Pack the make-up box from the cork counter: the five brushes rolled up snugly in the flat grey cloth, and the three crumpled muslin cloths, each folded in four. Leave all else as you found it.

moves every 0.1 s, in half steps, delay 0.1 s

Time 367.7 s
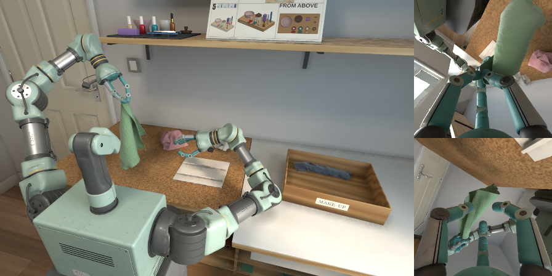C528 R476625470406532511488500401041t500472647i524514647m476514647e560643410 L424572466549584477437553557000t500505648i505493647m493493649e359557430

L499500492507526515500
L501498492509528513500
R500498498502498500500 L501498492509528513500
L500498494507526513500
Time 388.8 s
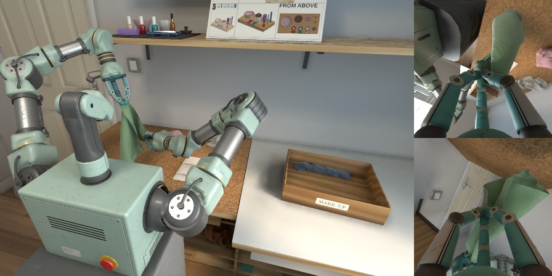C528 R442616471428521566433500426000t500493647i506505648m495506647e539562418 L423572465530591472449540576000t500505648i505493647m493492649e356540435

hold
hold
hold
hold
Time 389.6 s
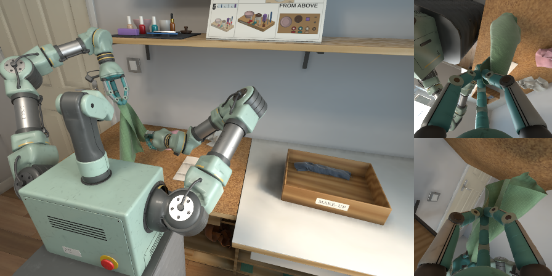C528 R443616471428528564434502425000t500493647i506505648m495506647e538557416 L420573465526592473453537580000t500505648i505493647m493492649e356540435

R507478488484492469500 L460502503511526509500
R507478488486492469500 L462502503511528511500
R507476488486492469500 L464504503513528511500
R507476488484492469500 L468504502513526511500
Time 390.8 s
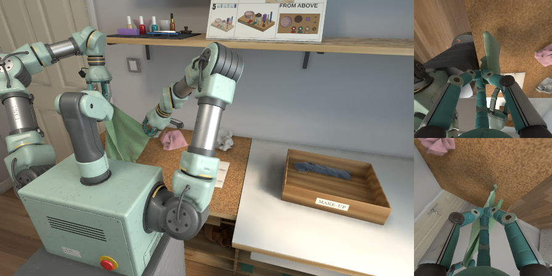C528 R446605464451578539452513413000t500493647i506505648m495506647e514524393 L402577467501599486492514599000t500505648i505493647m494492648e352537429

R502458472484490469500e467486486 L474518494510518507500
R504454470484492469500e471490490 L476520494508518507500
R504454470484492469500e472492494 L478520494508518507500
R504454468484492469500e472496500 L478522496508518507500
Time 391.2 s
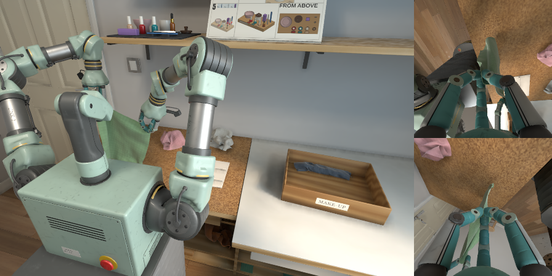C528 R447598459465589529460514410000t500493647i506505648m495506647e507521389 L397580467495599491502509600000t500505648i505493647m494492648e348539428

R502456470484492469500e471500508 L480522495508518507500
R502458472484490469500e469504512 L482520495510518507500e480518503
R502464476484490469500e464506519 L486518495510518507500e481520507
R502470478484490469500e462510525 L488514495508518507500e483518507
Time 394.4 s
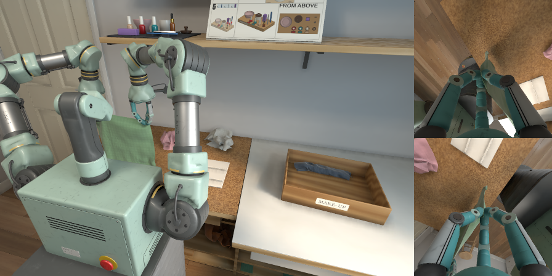C528 R448587452502600508475509404000t500493647i506505648m495506647e494522394 L391587467487599503525500597000t500505648i505493647m494492648e342543427

hold
hold
R504516498e511510519 L502516500
R506534502e520518532 L502534502
R507548509e521524538 L503548508500502500500
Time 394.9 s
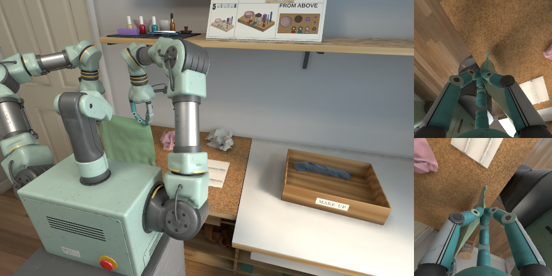C528 R448588452502600508475509404000t500493647i506505648m495506647e495523396 L391588467487599503525500597000t500505648i505493647m494492648e341544428

R507550515 L505550514
R508548521 L508548523
R510546527 L510544529
R513544539 L511540537
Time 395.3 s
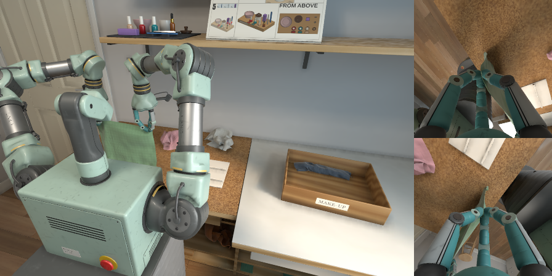C528 R449596455502600508475508404000t500493647i506505648m495506647e497526400 L392597469487599503525501597000t500505648i505493647m494492648e340548432

R515542547 L515540547
R516540553 L516540553
R518540555 L518540555
R516540555 L518540555
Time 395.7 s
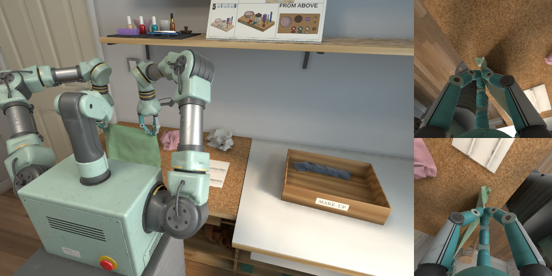C528 R451604463502600508475508404000t500493647i506505648m495506647e497531407 L394604477487599503525501597000t500505648i505493647m494492648e343551437

R516542555 L516540557
R518542557 L516540557502500500500
R518540559 L516540559
R518538557 L518538557
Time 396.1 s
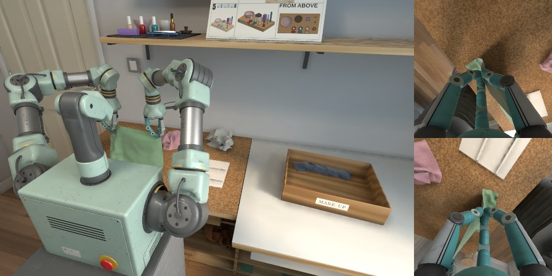C528 R454613474502600508475508404000t500493647i506505648m495506647e496540416 L397613489487599503525501597000t500505648i505493647m494492648e350556445

R516536553e498556548 L518536555
R516534551e501556544 L516534551504500498500
R516534549504500498500e503558544 L514532549506500496500
R516532549506500498500e501556540 L514530549508500495500
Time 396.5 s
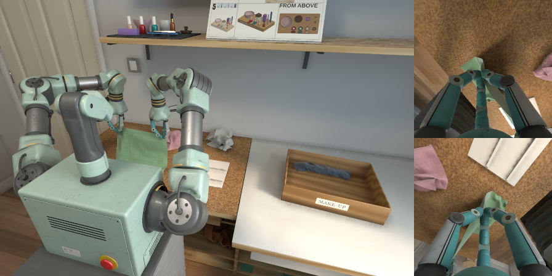C528 R457620485502600508475508404000t500493647i506505648m495506647e496548424 L400620499487599504525500597000t500505648i505493647m494492648e355561451

R514530549e497554536 L514530549508500495500
R515528547506500498500e492550531 L513526547508500495500
R513524541e492548527 L513524541508502495500
R510518529504500498500e496540522 L510518531508502495500
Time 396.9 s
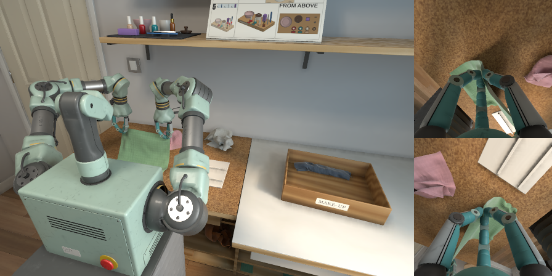C528 R459625494503599511475511404000t500493647i506505648m495506647e496556429 L402625509490599508525495597000t500505648i505493647m494492648e358565454

R507512519504500500500e501532518 L507510519506502494500
R505504508504500500500e501520510 L503504508504500496500
R504500502
hold
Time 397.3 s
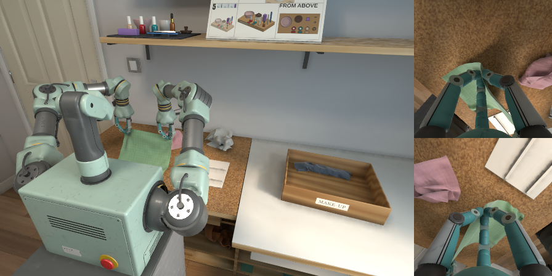C528 R460628497503599513475513404000t500493647i506505648m495506647e496559430 L403628512493599511526491596000t500505648i505493647m494492648e358567455

hold
hold
R499506490 L499504492504500498500
R497514484502500500500 L497512486
R496520478 L494520477506500496500
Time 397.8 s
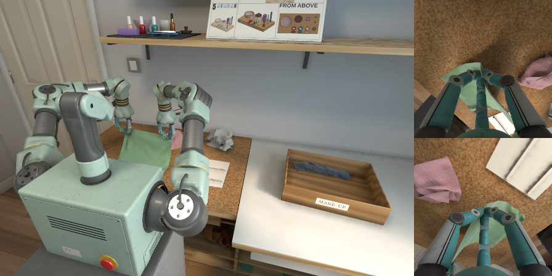C528 R460628498503599513475514404000t500493647i506505648m495506647e497560430 L403628512493599512526490596000t500505648i505493647m494492648e357567455

R496522474502500498500 L494522473506500496500
R494522469502500498500 L492522469506500496500
R493522465 L493522465506500496500
R491522459504500500500 L491522461506500498500
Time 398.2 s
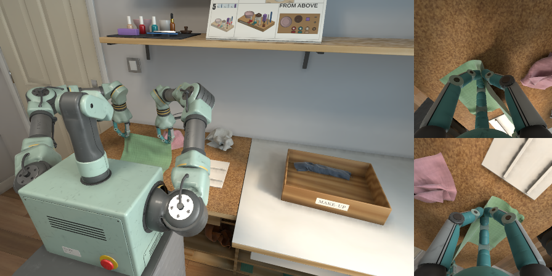C528 R459632494504599514475515404000t500493647i506505648m495506647e499559430 L402632509495599516525486596000t500505648i505493647m494492648e351570453

R491522453506500500500 L489522455506500498500
R490522447508500499500 L490522449506500498500
R488524443508500499500 L488522443506500498500
R486524441506500498500 L487524439508500499500
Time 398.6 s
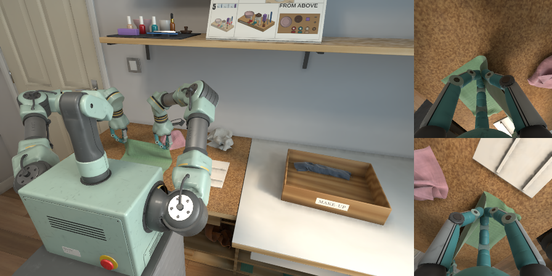C528 R457637486505598518475519405000t500493647i506505648m495506648e502555427 L400637501496598520525481595000t500505648i505493647m494492648e342573450

R487526439506500498500 L485526439506498498500
R486528441506500498500 L486528441506500496500
R486532441508500499500 L486530443506500496500
R486534443508500499500 L488534443508500499500
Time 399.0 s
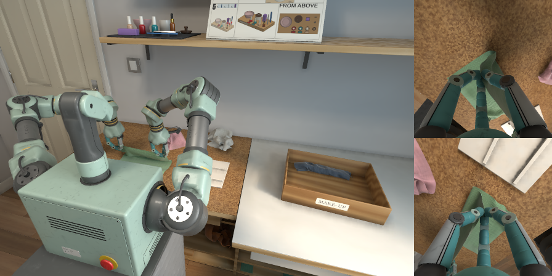C528 R454642476506597522475523406000t500493647i506505648m495506648e502552426 L397642491498597524524477594000t500505648i505493647m494492648e335577446

R486536443508500499500 L486534443508500499500
R488534445506500498500 L488534445506500498500
R490532449506500498500 L490532449506500498500
R491530455506500498500 L491532455506500498500e481516489
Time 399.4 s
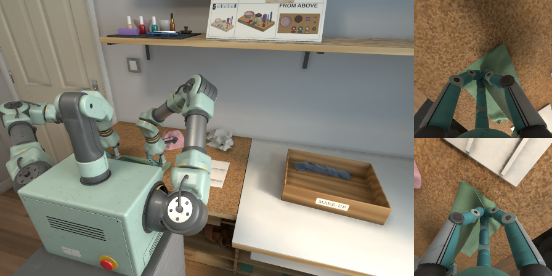C528 R452648467506596526476527407000t500493647i506505647m495506648e500551425 L395648482499596528524473593000t500505648i505493647m494492648e330580443

R493528459506500498500 L491530459506500498500
R493526461506500498500 L493528463506500498500
R493524465506500498500 L493526465506500498500
R494518471506500498500 L494522471
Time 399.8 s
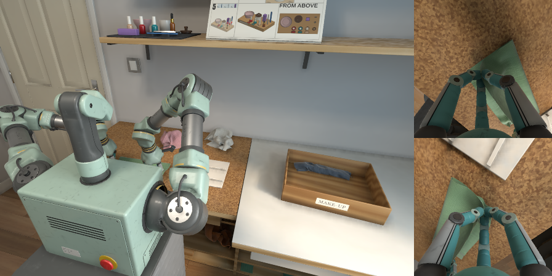C528 R450654460508595530476531408000t500493647i506505647m495506648e495550425 L393654475500595533524469592000t500505648i505493647m494492648e326584441

R496514480 L496516478504500498500
R499506488
R501502492
L502498498502500500500
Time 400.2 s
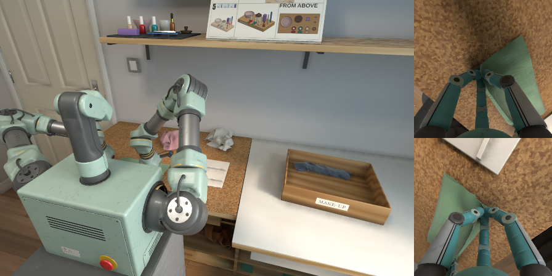C528 R449656457508594533476534409000t500493647i506505647m495506648e493551425 L392657472500594534524466591000t500505648i505493647m494492648e325585440

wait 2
L500496498
hold
R502494500 L502492500
R505480512 L505476512
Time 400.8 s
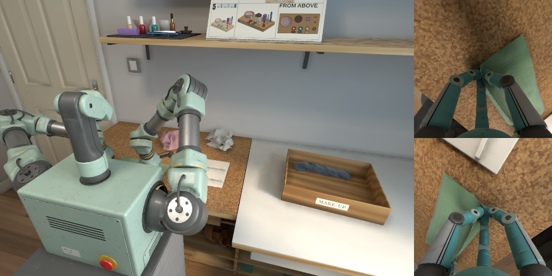C528 R449656457508594532476533409000t500493647i506505647m495506648e493551425 L392657472500594535524466591000t500505648i505493647m494492648e325586440

R508460527502500500500 L508458527
R511446537 L511442537
R513438539e517478483 L511436537
R513436537 L513432537
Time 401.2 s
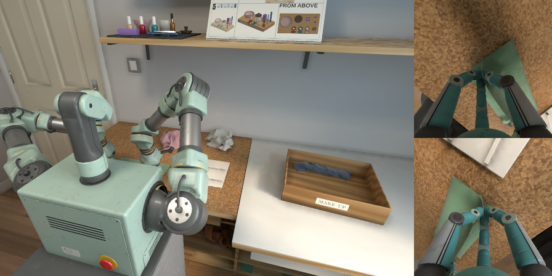C528 R451650461508594533476534409000t500493647i506505647m495506648e496547423 L393651477500594535524466591000t500505648i505493647m494492648e327581440

R511434537 L511432535
R511430537500500502500 L511428537
R511428537500500504500 L511424537498500502500
R513424535500498506500 L511422537e526456504
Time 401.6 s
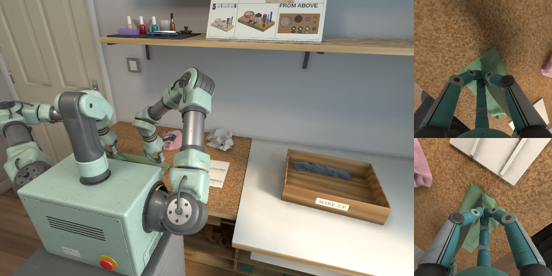C528 R452639468508594533476534409000t500493647i506506647m495506648e500544420 L395639483500594535524466591000t500505648i505493647m494492648e329576441

R513420535499498508500 L511420535
R512418533499498508500 L512418533498502500500
R510416531499500508500 L510416529
R508416525499500508500 L508414525498502502500
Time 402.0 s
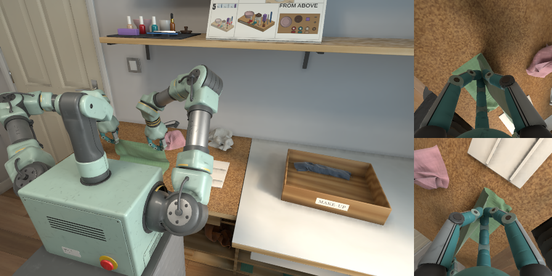C528 R454627474504595532475532409000t500493647i506505647m495506648e505542418 L397627489500594534524467591000t500505648i505493647m494492648e333570441

R507416519 L507416519
R507418511502498506500 L505416512
R506420504504498504500 L504418506502500498500
R504420502506500502500 L502418502504500498500
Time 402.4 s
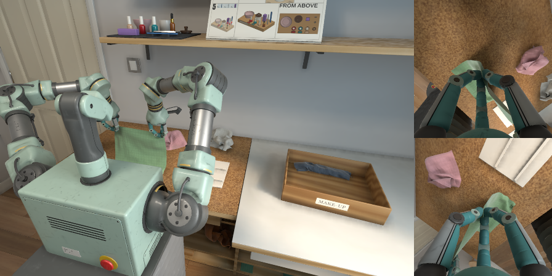C528 R455613478500595532475531408000t500493647i506505647m495506648e507539415 L398613493500595532525469592000t500505648i505493647m494492648e337563440

R502418502508500503500 L502418500506500498500
R502418500508500503500 L502420500506500498500
R502420500508500503500 L502420500506500498500
R504420498506500502500 L502420500506500498500
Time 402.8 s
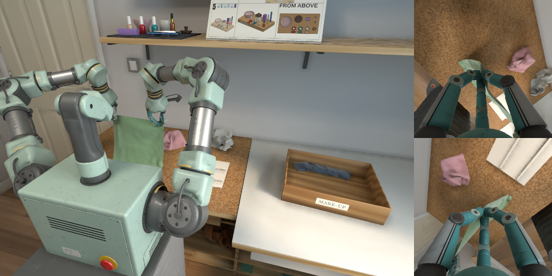C528 R455597479498593536474534410000t500493647i506505647m495506648e508534409 L398597494501594535525466591000t500505648i505493647m494492648e339555437

R502424498506500502500 L502422498506500500500
R502446496 L502446496504500500500
L502470496
hold
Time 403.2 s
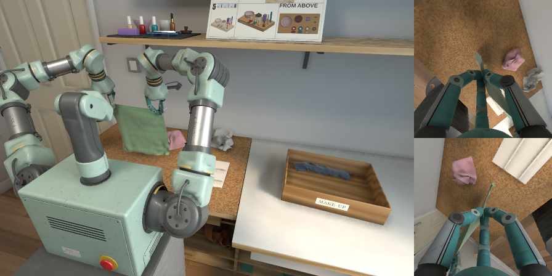C528 R456586479497592539474537411000t500493647i506505647m495506648e507531406 L398586494501593538525463590000t500505648i505493647m494492648e341550435

hold
hold
hold
B495501500
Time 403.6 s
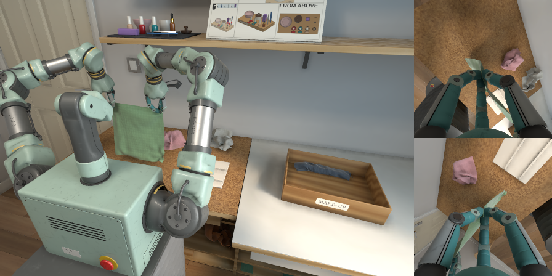C528 R455586480497592539474536411000t500493647i506505647m495506648e507532406 L398586495501593538525463590000t500505648i505493647m494492648e341550435

B484505500
B470509500
B458513500
R493490485 B448516500
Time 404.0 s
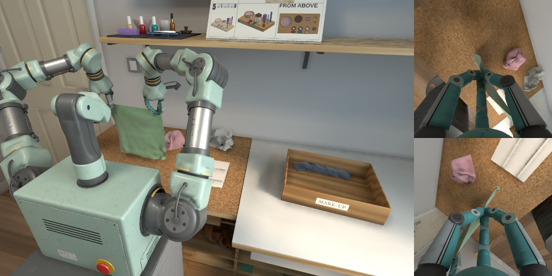C528 R453587475496592538474536410000t500493647i506505647m495506648e504531400 L396586490501593537525464590000t500505648i505493647m494492648e337550429

B442517500
B440517500
B443517501
B450515500
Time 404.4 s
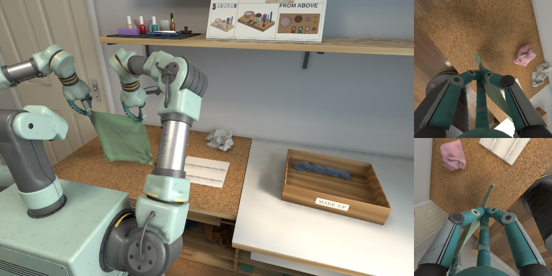C528 R438585450497592539474537411000t500493647i506505647m495506648e488531374 L380585465501592538525463589000t500505648i505493647m494492648e322550403

B460512500
L504500504500500500500 B473508500
B487504500
hold
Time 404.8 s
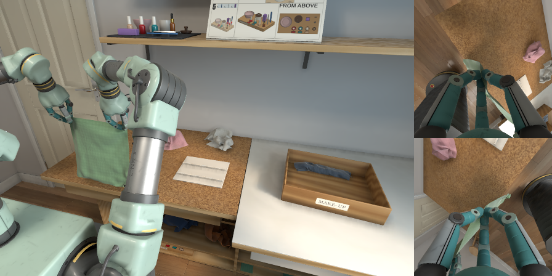C528 R429585436497592539474537411000t500493647i506505647m495506648e481532364 L372585451502592538525462589000t500505648i505493647m494492648e316551392

hold
hold
hold
hold
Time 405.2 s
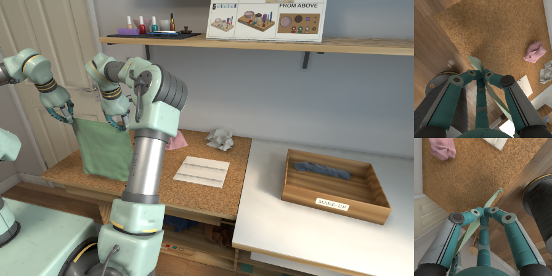C528 R431586438497592538474536411000t500493647i506505647m495506648e482532364 L373586453501593538525463590000t500505648i505493647m494492648e316551393

hold
hold
hold
hold
